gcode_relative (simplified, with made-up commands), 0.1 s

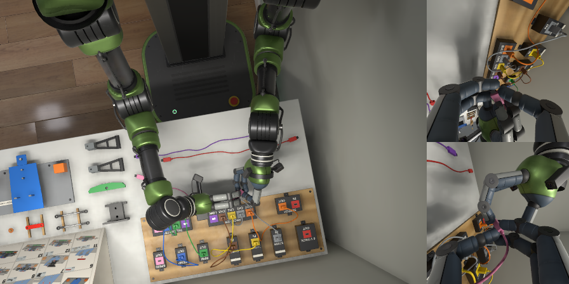R 533 49 124, 1 99 -16, 6 16 99, 0, tips 0 -6 127, 12 10 132, -12 1 127. L 529 56 110, 49 -41 -76, 87 19 46, 2, tips 0 9 128, 12 -6 129, -12 -15 131. Base. Camera 461 -22 1401, -7 2 -100, 18 98 0

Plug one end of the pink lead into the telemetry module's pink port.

T2 G91 G1 X0.0 Y0.0 Z0.0 A0.0 B0.0 C0.0 S4.1
T2 M100 (thumb) 0.0 2.0 0.1
T2 M100 (index) 0.0 -1.5 -0.3
T2 M100 (middle) 0.0 -1.7 0.2
